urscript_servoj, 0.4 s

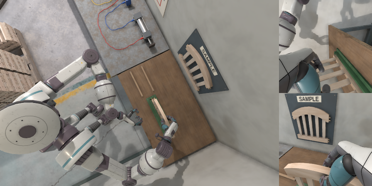R joints 10 53 35 122 69 -80 40, 553 -499 302, 17 47 -87, 94 -34 -1, 17, tips 22 38 153, 30 75 154, 6 75 154. L joints 89 6 -101 124 2 -62 3, 441 -346 201, 83 -30 -46, 35 94 2, 24, tips 24 -27 133, 25 -89 135, 9 -54 93. Torso joints 501. Base. Camera 514 -264 1407, 4 4 -100, 68 -73 0
servoj([0.1828, 0.9247, 0.6184, 2.1318, 1.2019, -1.4009, 0.7037]) # right
rq_move(219) # right
set_thumb([0.022, 0.038, 0.153]) # right
set_index([0.030, 0.075, 0.154]) # right
set_middle([0.006, 0.075, 0.154]) # right
servoj([1.5611, 0.1013, -1.7681, 2.1595, 0.0302, -1.0862, 0.0461]) # left
rq_move(204) # left
set_thumb([0.024, -0.027, 0.133]) # left
set_index([0.025, -0.089, 0.135]) # left
set_middle([0.009, -0.054, 0.093]) # left
set_torso([0.501])
set_base([0.000, 0.000, 0.0000])

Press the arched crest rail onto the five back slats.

servoj([0.1825, 0.9243, 0.6172, 2.1318, 1.2009, -1.4007, 0.7040]) # right
rq_move(213) # right
set_thumb([0.022, 0.036, 0.153]) # right
set_index([0.030, 0.076, 0.154]) # right
set_middle([0.006, 0.076, 0.154]) # right
rq_move(166) # left
set_thumb([0.022, -0.014, 0.151]) # left
set_index([0.022, -0.100, 0.153]) # left
set_middle([0.009, -0.054, 0.092]) # left
